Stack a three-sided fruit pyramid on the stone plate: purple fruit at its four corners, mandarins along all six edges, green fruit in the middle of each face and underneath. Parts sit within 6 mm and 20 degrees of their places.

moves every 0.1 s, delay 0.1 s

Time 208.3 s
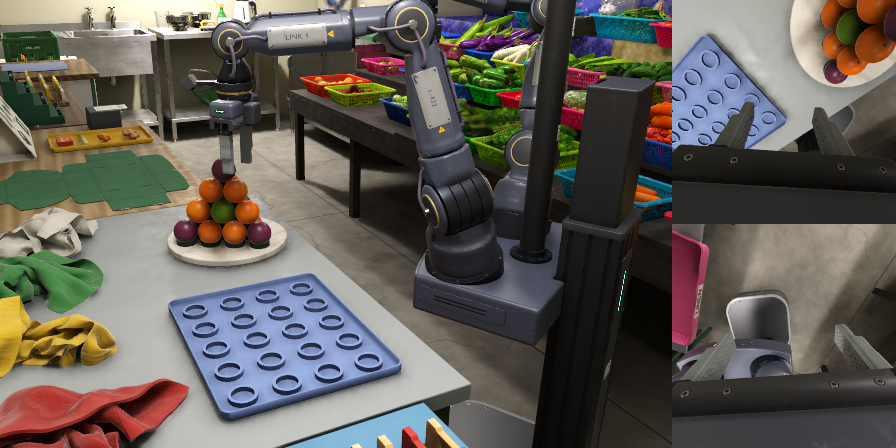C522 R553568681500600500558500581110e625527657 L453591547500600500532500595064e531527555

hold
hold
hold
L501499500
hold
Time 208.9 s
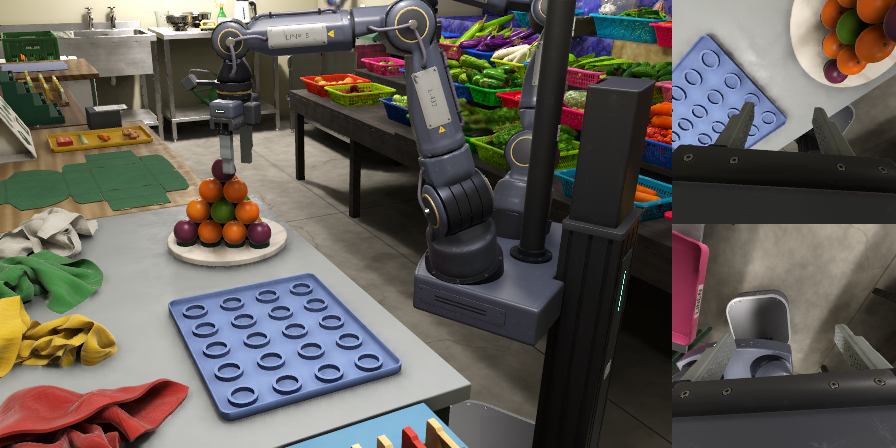C522 R553568681500600500558500581110e626527657 L453591547500600500532500595064e531527555

L501499500
done
